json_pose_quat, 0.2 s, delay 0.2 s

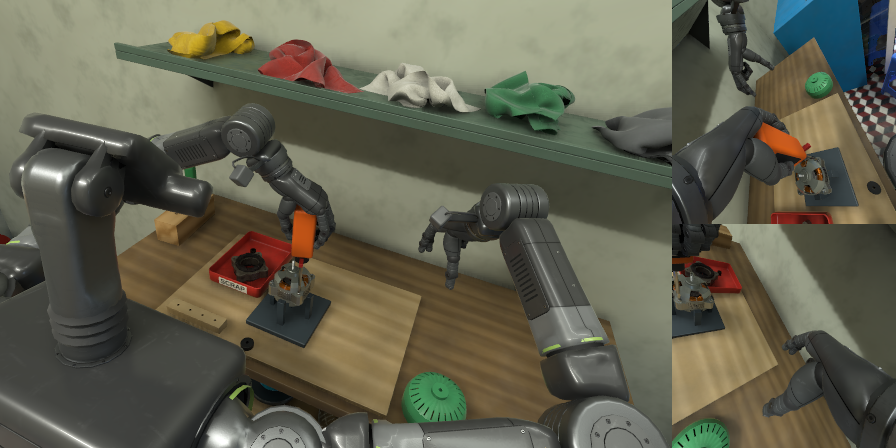R 497 -322 255, 0 0 -100, 82 57 0, 91, tips 15 -6 124, 23 100 126, 6 100 125, -10 41 66, -22 39 60. L 415 -72 275, 4 2 -100, -26 97 1, 36, tips 9 -23 123, 22 -75 125, 4 -73 125, -12 -72 122, -28 -72 109. Base. Camera -126 -300 711, 79 24 -56, 36 -93 11
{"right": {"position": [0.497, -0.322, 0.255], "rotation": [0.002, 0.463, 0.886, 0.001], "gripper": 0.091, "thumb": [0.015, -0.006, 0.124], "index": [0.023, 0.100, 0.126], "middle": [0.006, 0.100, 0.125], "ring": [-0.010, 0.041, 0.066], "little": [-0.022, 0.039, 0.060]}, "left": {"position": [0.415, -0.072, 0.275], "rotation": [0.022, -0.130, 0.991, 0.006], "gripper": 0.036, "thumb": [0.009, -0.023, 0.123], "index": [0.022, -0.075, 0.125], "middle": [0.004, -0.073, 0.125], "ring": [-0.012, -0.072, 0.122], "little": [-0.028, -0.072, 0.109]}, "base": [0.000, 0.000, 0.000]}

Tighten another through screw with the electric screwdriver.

{"right": {"position": [0.497, -0.323, 0.255], "rotation": [0.002, 0.463, 0.886, 0.000], "index": [0.023, 0.099, 0.126], "little": [-0.021, 0.039, 0.060]}, "left": {"position": [0.415, -0.072, 0.265], "rotation": [0.018, -0.129, 0.991, 0.008], "gripper": 0.021, "thumb": [0.018, -0.062, 0.108], "index": [0.021, -0.057, 0.121], "middle": [0.005, -0.059, 0.121], "ring": [-0.012, -0.067, 0.121], "little": [-0.028, -0.071, 0.109]}}
